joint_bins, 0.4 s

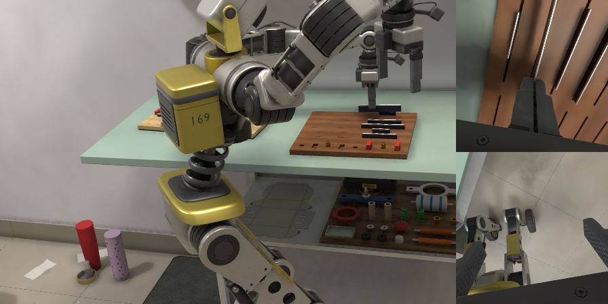R joints -7 131 30 114 -45 90 -143, 330 -280 326, 0 0 -100, 0 -100 0, 110. L joints 82 30 -85 66 83 -88 -1, 559 203 67, 0 0 -100, -60 -80 0, 1. Torso joints 352. Base. Camera -445 -1434 811, 28 87 -41, 93 -35 -12

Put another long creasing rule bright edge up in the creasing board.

128 128 128 127 128 128 128 255 128 201 125 215 132 129 197 0 127 128 128 128
